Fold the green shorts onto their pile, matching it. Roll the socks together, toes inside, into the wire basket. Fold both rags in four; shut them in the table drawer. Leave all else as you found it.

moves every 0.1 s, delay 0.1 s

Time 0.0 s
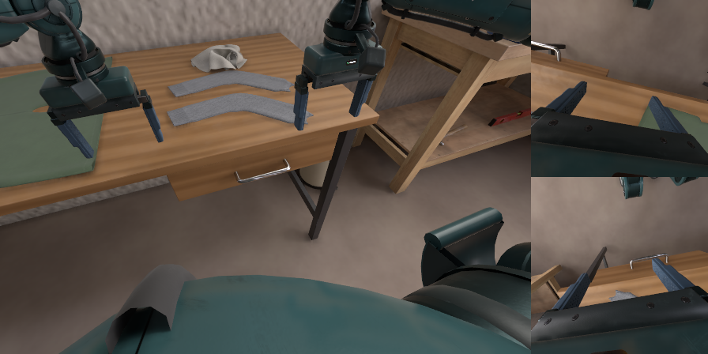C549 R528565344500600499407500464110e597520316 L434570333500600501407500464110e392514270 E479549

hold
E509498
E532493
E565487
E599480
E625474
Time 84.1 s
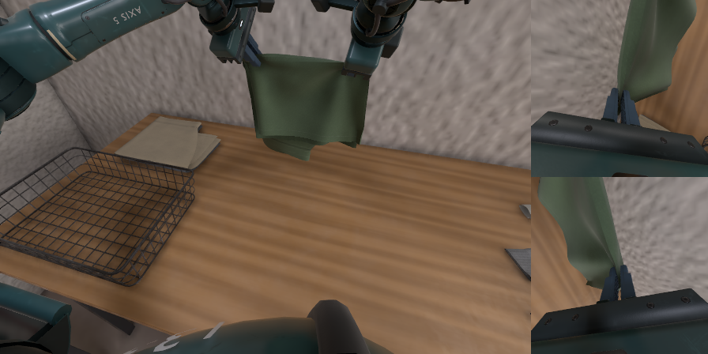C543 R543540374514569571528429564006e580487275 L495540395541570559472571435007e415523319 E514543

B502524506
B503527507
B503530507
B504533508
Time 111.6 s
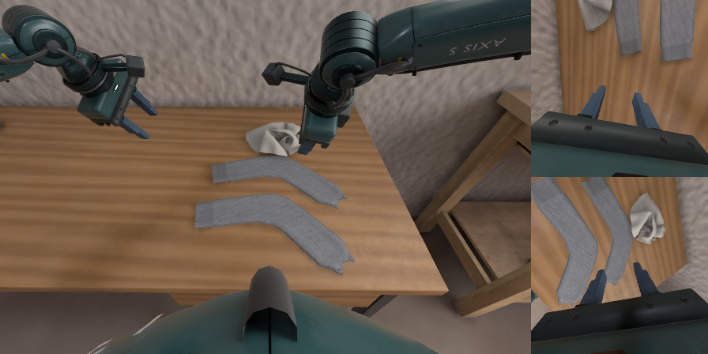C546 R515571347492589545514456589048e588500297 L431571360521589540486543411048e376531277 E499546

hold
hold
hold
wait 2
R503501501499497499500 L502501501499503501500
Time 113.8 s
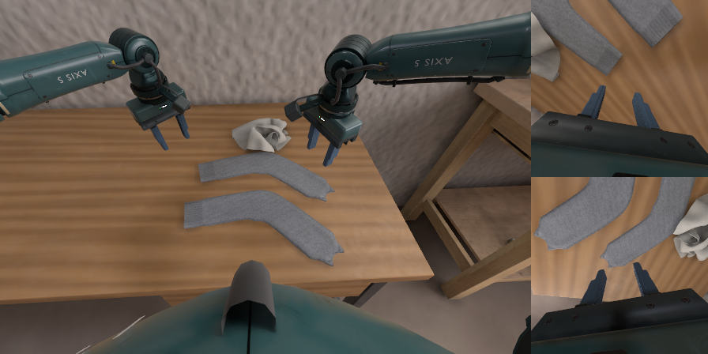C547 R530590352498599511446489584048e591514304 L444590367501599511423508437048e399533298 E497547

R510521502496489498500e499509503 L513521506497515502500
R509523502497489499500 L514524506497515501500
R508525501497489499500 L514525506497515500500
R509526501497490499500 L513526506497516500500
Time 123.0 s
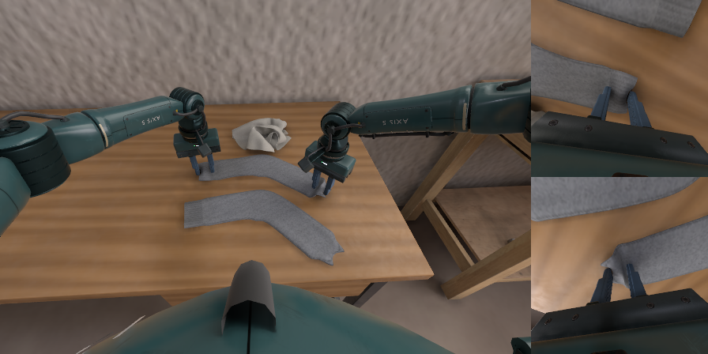C547 R536621353500600500422500563029e588532309 L455620371500600500403500476031e419549307 E497547

hold
R501504499499500500490 L498504499499500501490
L498505499499500501490
hold
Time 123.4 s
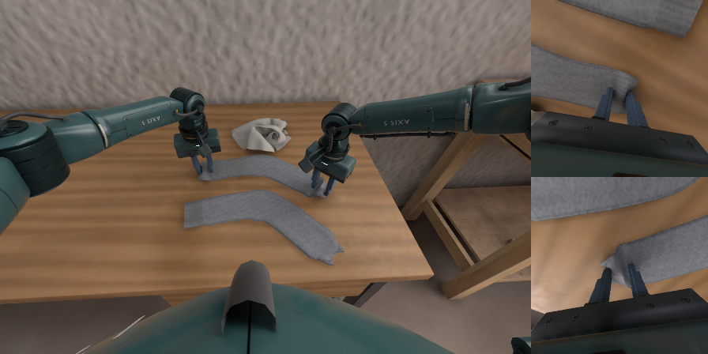C547 R536621353499600501422499563027e588532309 L455620371500600501403500476019e419549307 E497547

R501504499 L498504500
R501504499499500499490 L498504500499500501491
R501505499
hold
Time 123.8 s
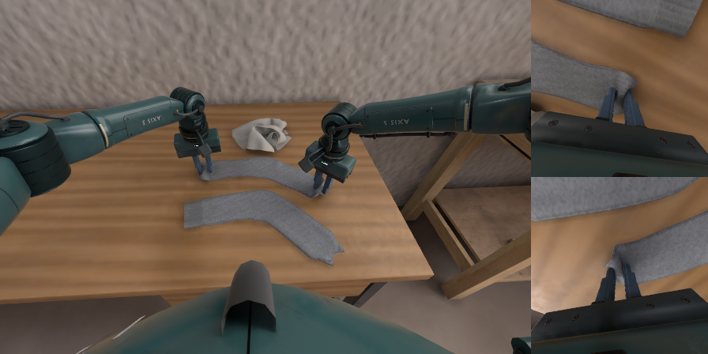C547 R536621353499600501422499563011e588532309 L455620371500600500403500476012e419549307 E497547

R501504499
R501504499499500499495 L498504499500500500495
R501504499499500499495 L498505499500500500495
hold
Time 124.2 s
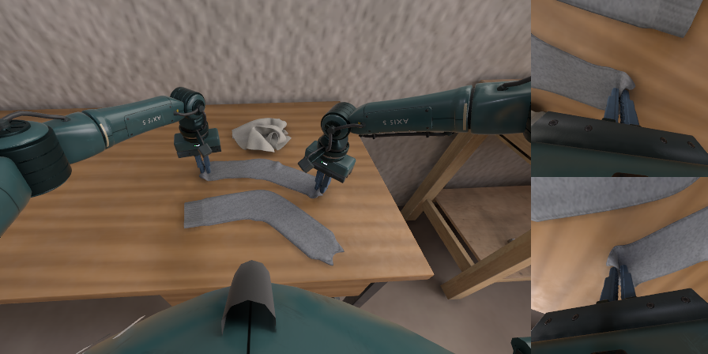C547 R536621353499600500422499563003e588532309 L455620371500600500403500476003e419549307 E497547

L498504500
hold
L498504500499500501490
hold
hold
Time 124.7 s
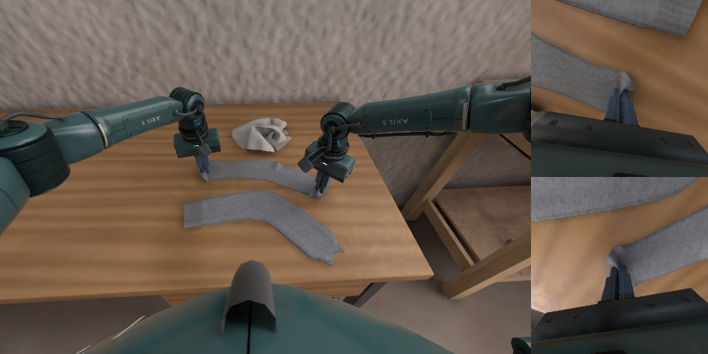C547 R536621353500600500422500563003e588532309 L455620371500600500403500477003e419549307 E497547

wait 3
R502505499
hold
R501504499
hold
L498505499
hold
L498504500
hold
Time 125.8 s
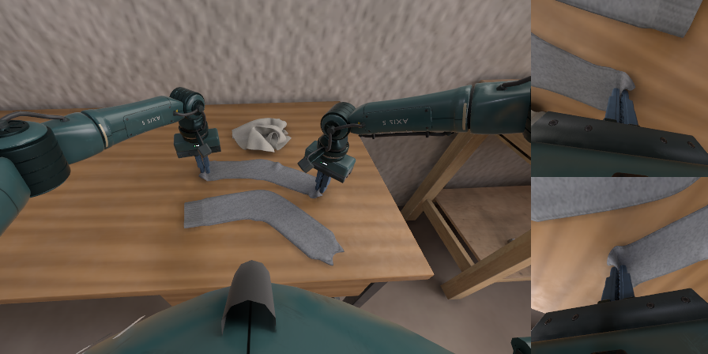C547 R536621353500600500422500563003e588532309 L455620371500600500403500476003e419549307 E497547

R502505499
hold
R501504499
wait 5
R501505499
hold
R502504499
hold
L498505499
hold
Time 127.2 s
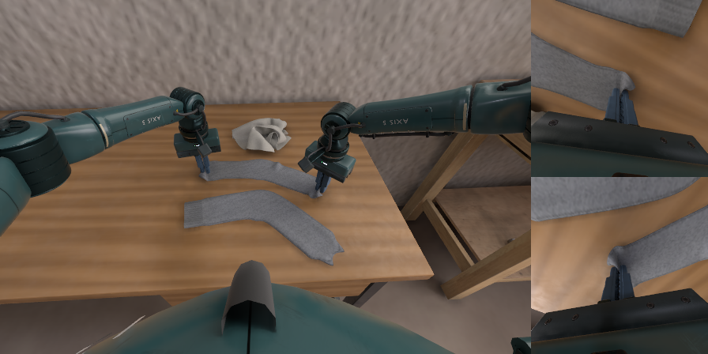C547 R536621353500600500422500563003e588532309 L455620371500600500403500477003e419549307 E497547

R501505499 L498504500
hold
hold
R501504499
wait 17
R501499499 L498500499
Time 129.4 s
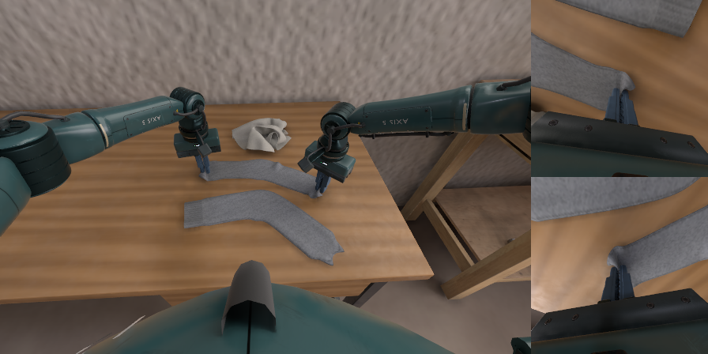C547 R536621353500600500422500563003e588532309 L455620371500600500403500477003e419549307 E497547

R501493498 L498495498500499501500
R501484497 L498487497
R500477495 L499479495
R500476491500501500500 L500478491
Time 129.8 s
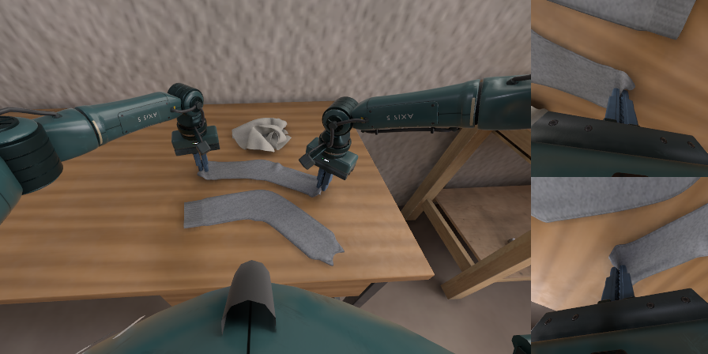C547 R537617352500600500422500563003e589530308 L454617370499600500403499476003e417547306 E497547

R499479486 L501480487500501500500
R498483482500502500500 L501483483
R496486479 L501485480499501500500
R495490477500502500500 L502490478499502500500
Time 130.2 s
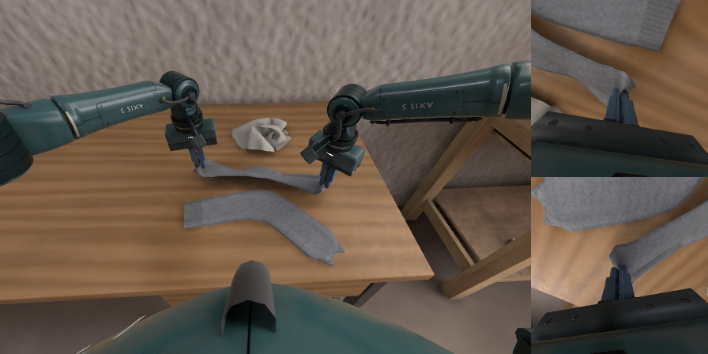C547 R536609345500600500424500564003e593525306 L455608364499600501403499477003e411543304 E497547

R495494476 L502494477
R495499475499502500500e503493497 L501498477500502500500
R495502475 L501502476
R494504475500501500500 L502504476499501500500
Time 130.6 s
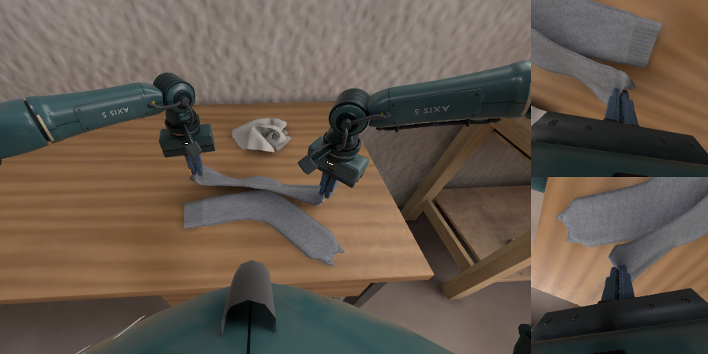C547 R534607335500600500425500566003e596522303 L455607354499600501402500479003e404541301 E497547

R495505475500501500500 L502506476499501500500
R495506476 L502506477500502500500
R495508476499502500500 L502508477
R495511477 L501511479
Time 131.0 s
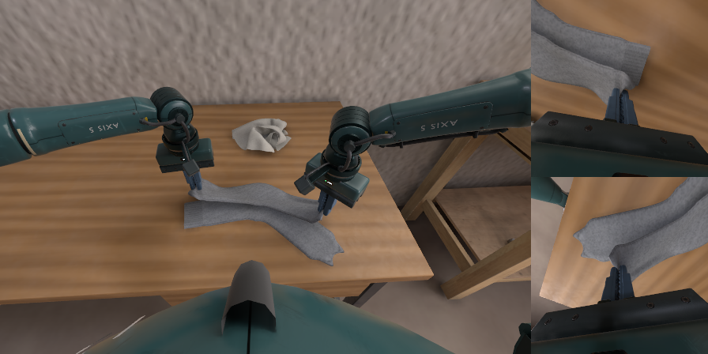C547 R531609325500600500426500567003e597522303 L456609344499600501402499481003e399542298 E497547

R496514479 L501514481
R496518482 L501516482499500500500
R497519484e493506505 L501517485
R497516487e495505504 L501516488
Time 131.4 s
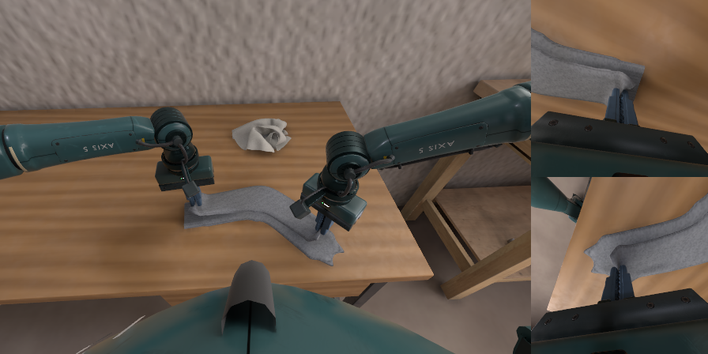C547 R530615316500600499427500568003e596524304 L457615336499600500402499481003e396544296 E497547

R498512492 L501512492
R499507496 L501506496
L500502499
R500500499
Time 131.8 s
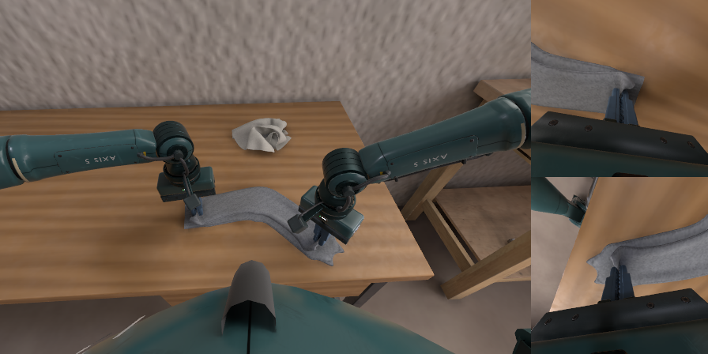C547 R529619313500600499427500568003e594526305 L457619334499600500402499481003e395546295 E497547

hold
hold
R500499498501500500514 L499499498500501500518
R500497496501500500535 L497498496500501500535
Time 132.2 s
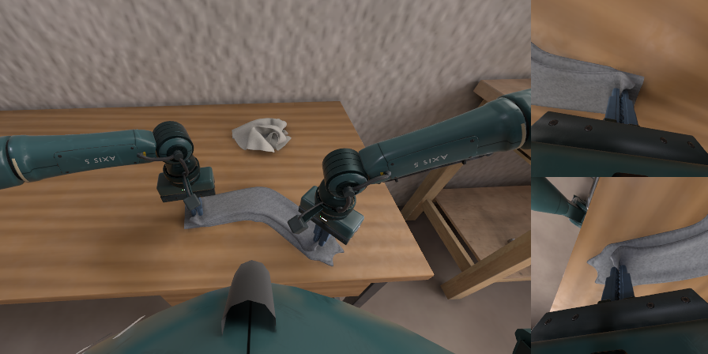C547 R529619313500600499427500568004e594526305 L457619334499600500402499481004e395546295 E497547

R502496494 L494495495
R504496494501500499533 L493492496500500499527
R505497495 L492490498
R505498497500500500516 L493489499500501500500
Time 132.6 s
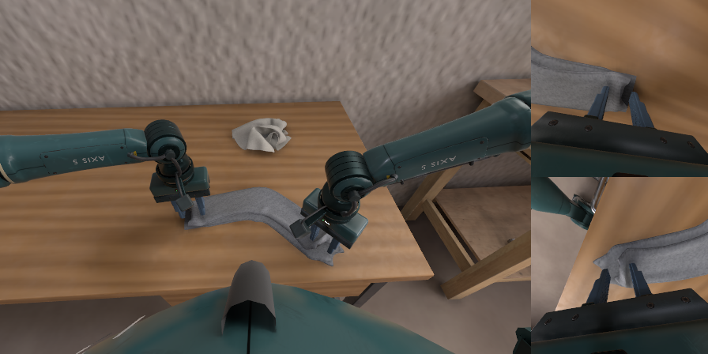C547 R530618311501600501427500568039e595525304 L454616332500600500402500482041e392545293 E497547

R505499498 L493488500
R503500498 L494488500500501500500
R502500499 L494488499
R502500499 L495487499500501500500
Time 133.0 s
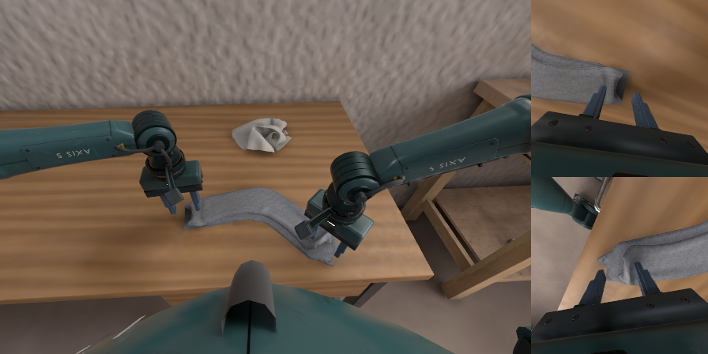C547 R532617310500600500427500568051e597525303 L452612332500600500401500483045e390543291 E497547

L495487499
R501501499500500500503 L495488499500501500503
R501501499 L495488499500501500500
R501500499500500500503 L496487499500501500500
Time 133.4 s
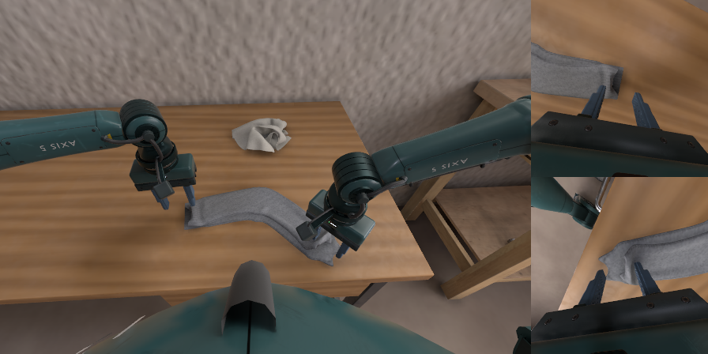C547 R532617309500600500427500568054e598525303 L449606331500600500401500485048e388541289 E497547

R501500499 L496487500
R501500500 L496487500500501500500
R501500500 L497487500
L497487499500501500500
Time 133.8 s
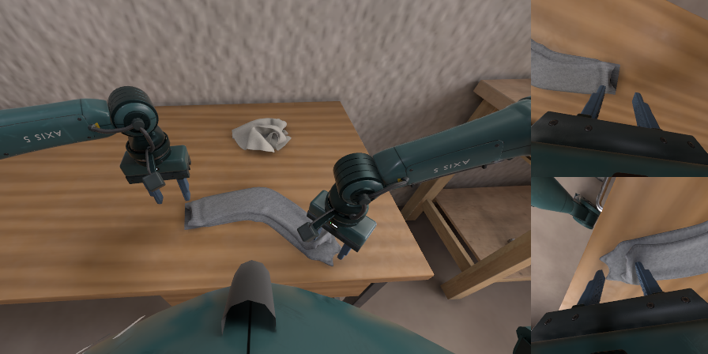C547 R533617309500600500427500568054e598525302 L448601331500600500401500486048e386538288 E497547

R501500499500500500503 L497487499
Re500500500 L498487500499501500500e499491499
L499487500499502500500
L499487500
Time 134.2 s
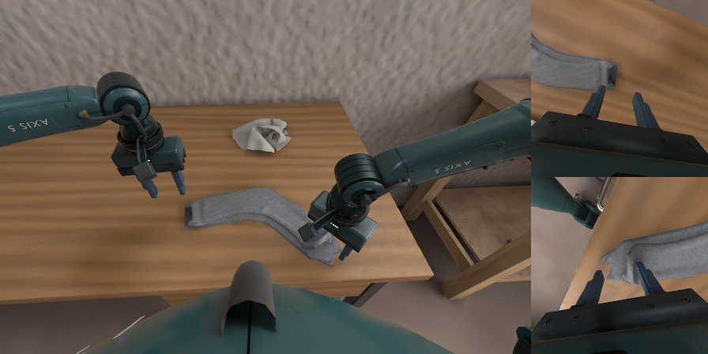C547 R533618309500600500427500568057e599525302 L447595331500600500401500487048e385536287 E497547

L499489500
L500492500
hold
L500499500
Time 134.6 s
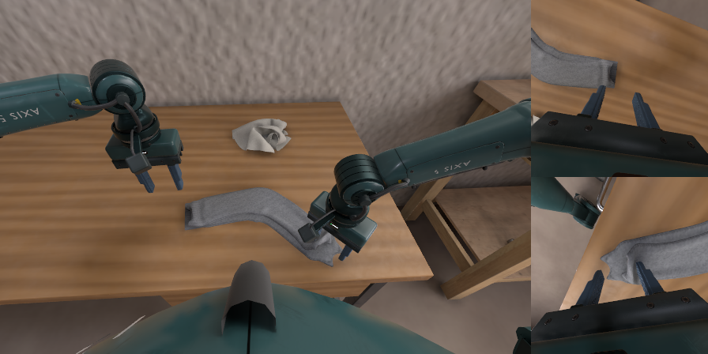C547 R533618309500600500427500568057e599525302 L447591331500600500401500488048e385534287 E497547

hold
hold
R500504500
R499507500
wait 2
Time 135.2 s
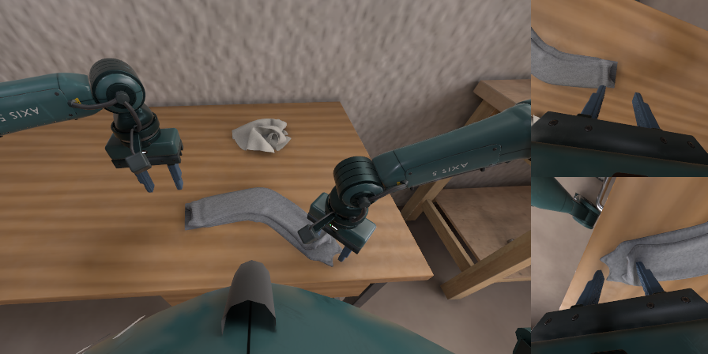C547 R533619309500600500427500568057e598526303 L447591331500600500401500488048e385534287 E497547

hold
hold
R501501501
R501502501
R500503500499501500500
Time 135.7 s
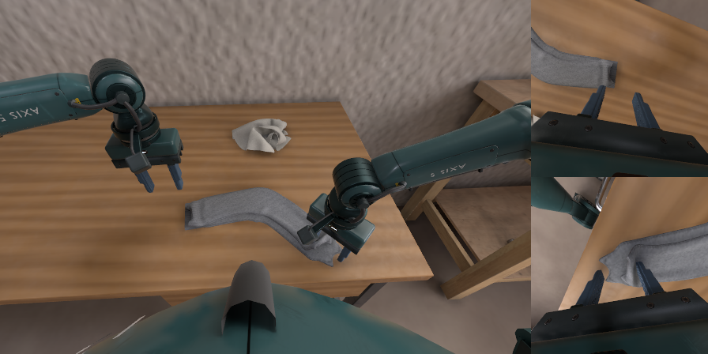C547 R533620309500600501427500568057e598526303 L447591331500600500401500488048e385534287 E497547

R500504500
R500503500500500500489
hold
hold
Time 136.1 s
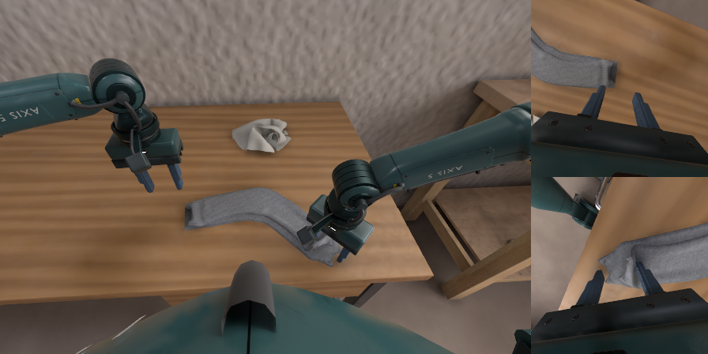C547 R533621309500600500427500568052e598527303 L447591331500600500401500488048e385534287 E497547

hold
R500501500500500500488
hold
hold
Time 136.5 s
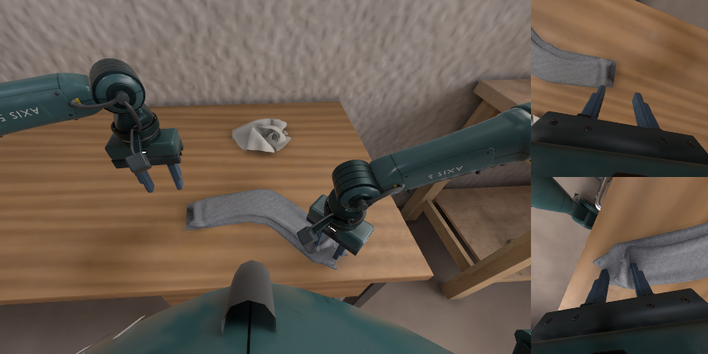C547 R533621309500600500427500568035e598527303 L447591331500600500401500488048e385534287 E497547

R500501500
R500502500500500500490
R500503500
R500503499499500500497
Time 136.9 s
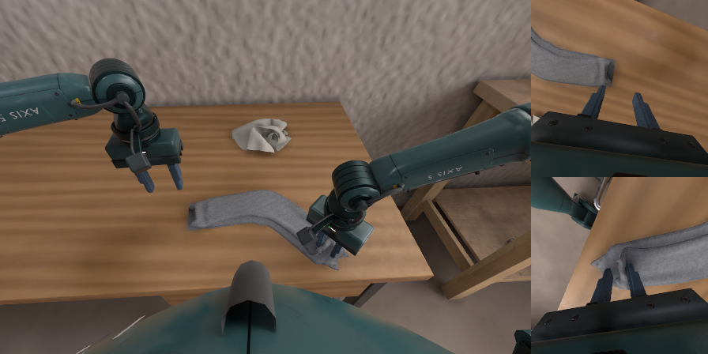C547 R533621309500600500427500568025e598528303 L447591331500600500401500488048e385534287 E497547

hold
hold
R501503499
R501503499500500499490
R501503499500500499490
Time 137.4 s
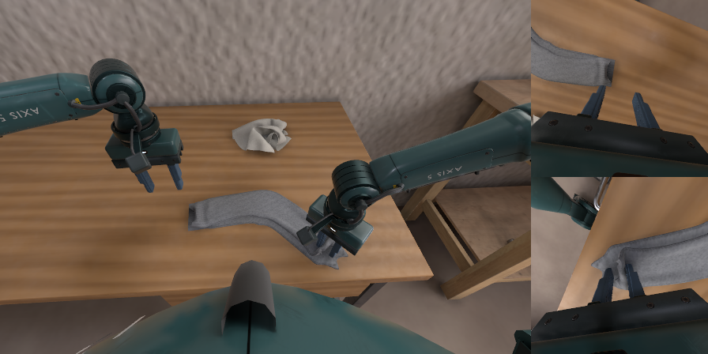C547 R533621309499600500427500568023e598528303 L447591331500600500401500488048e385534287 E497547

R501503498499500500497
R501503498499500500500
hold
R501503499
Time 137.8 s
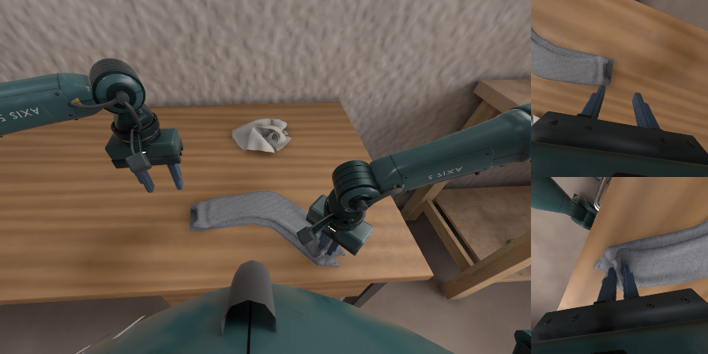C547 R533621309499600501427499568012e598528303 L447591331500600500401500488048e385534287 E497547

R501503499499500499494
R501503499499500499494
hold
hold
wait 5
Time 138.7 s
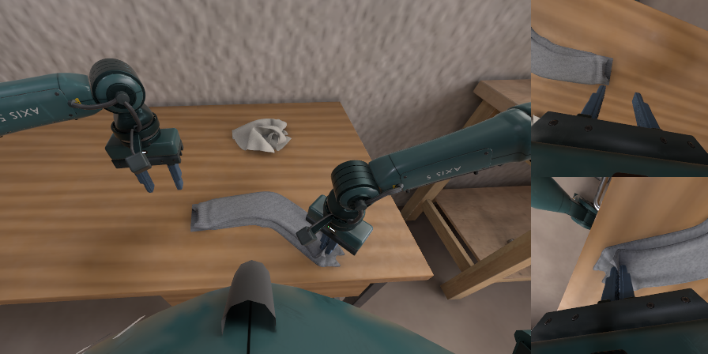C547 R533621309500600500427500568004e598528303 L447591331500600500401500488048e385534287 E497547

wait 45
R501500499
R500496500
R499491501
R498486501
R498484501
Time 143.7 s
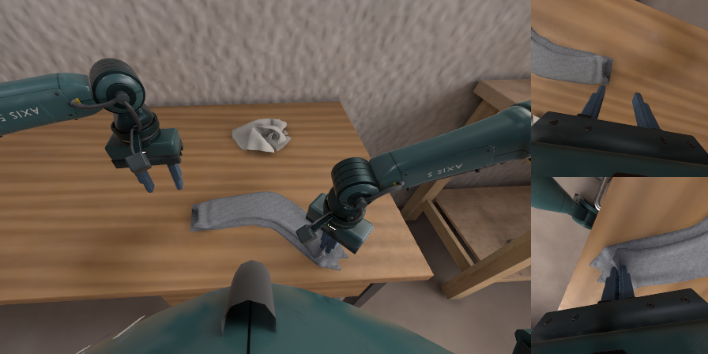C547 R532619309500600500427500568003e598527303 L447591331500600500401500488048e385534287 E497547

R498484502
R498488502
R498491501
R499495501
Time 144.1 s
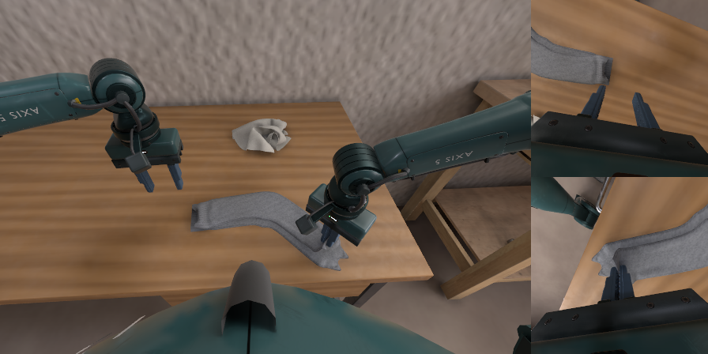C547 R532613310500600500427500568003e598524302 L447591331500600500401500488048e385534287 E497547

hold
hold
R501503499
R501505497
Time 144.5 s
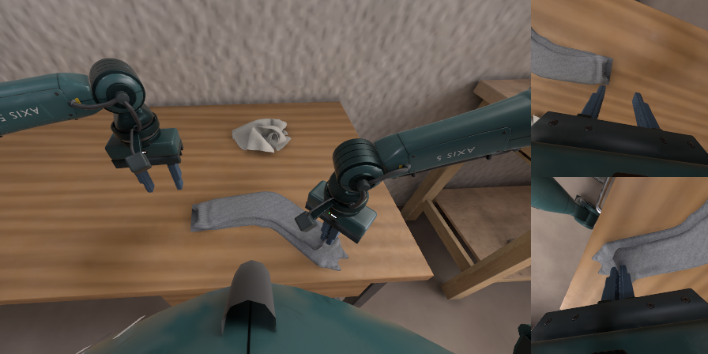C547 R531612310500600500427500568003e598523302 L447591331500600500401500488048e385534287 E497547

R502508496
R502510495
R503511494
R503511494
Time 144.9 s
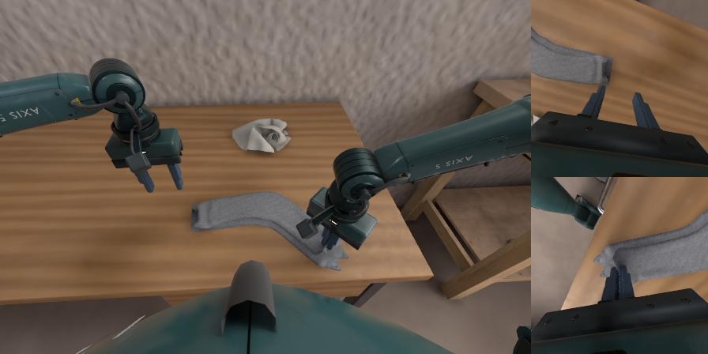C547 R532616308500600500427500568003e599525302 L447591331500600500401500488048e385534287 E497547

R503509495
R502506497
R501503498
hold
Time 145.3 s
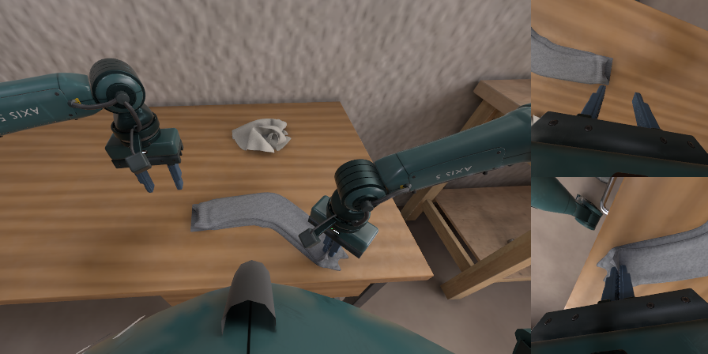C547 R533619307500600500427500568003e599527302 L447591331500600500401500488048e385534287 E497547

hold
hold
R498498502500500501519
R497495504500499501524
R496491504
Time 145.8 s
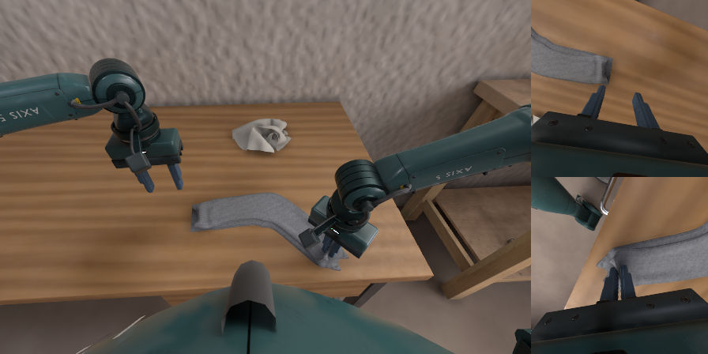C547 R533618307500600500427500568011e599527302 L447591331500600500401500488048e385534287 E497547

R497487503500500500519
R497484503
R497485503500500500510
R494491506e494492502
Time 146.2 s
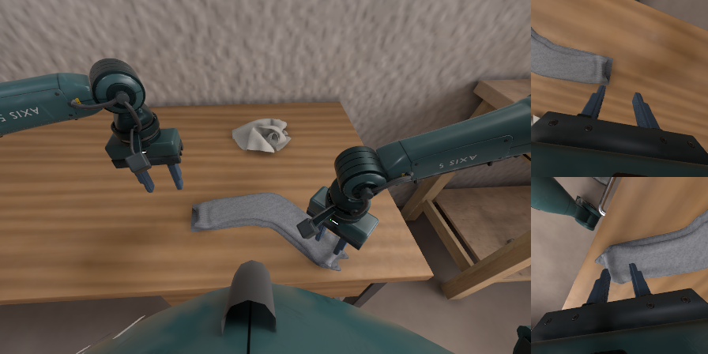C547 R531613308499600500427500568038e599524302 L447591331500600500401500488048e385534287 E497547

R491497509500500500507
R488500511
R488501511500500500506
R491505508
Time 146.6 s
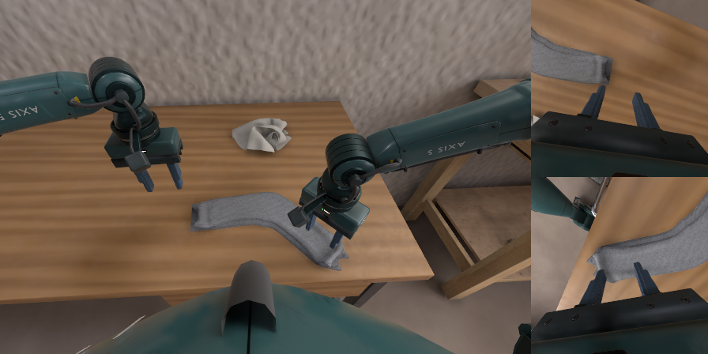C547 R527611312499600500427500568054e596522303 L447591331500600500401500488048e385533287 E497547

R494509506
R497512503
R499514501
R500513500
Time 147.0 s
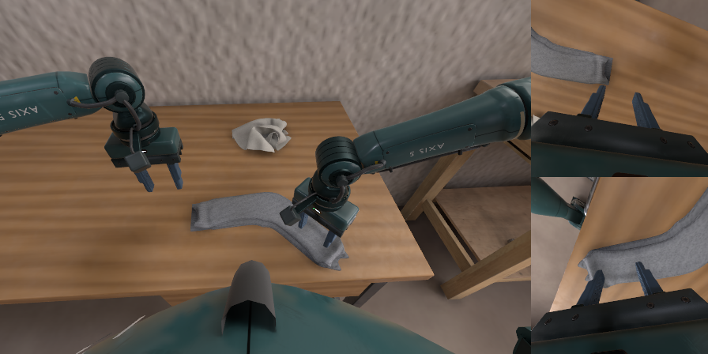C547 R525615314499600500427500568056e592524306 L447591331500600500401500488048e385533287 E497547

R500509501
R500505500
hold
hold
